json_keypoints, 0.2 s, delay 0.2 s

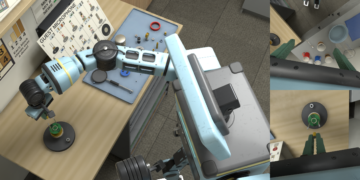R 608 -296 221, 0 -1 -100, 69 72 -1, 8. L 336 144 454, 0 0 -100, 0 100 0, 110. Base. Camera 388 359 1464, -12 -48 -87, -97 24 1
{"right": {"points": [608.1, -294.7, 340.7, 598.0, -306.2, 220.8, 617.8, -285.7, 220.6]}, "left": {"points": [336.0, 144.3, 574.0, 336.1, 209.0, 453.9, 336.1, 79.0, 454.1]}, "base": [0.0, 0.0, 0.000]}

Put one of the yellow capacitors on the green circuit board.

{"right": {"points": [609.7, -296.0, 283.6, 602.6, -304.5, 163.7, 616.7, -289.9, 163.5]}, "left": {"points": [336.3, 144.0, 574.2, 336.3, 208.8, 454.1, 336.3, 78.8, 454.3]}, "base": [0.1, 0.0, 0.000]}
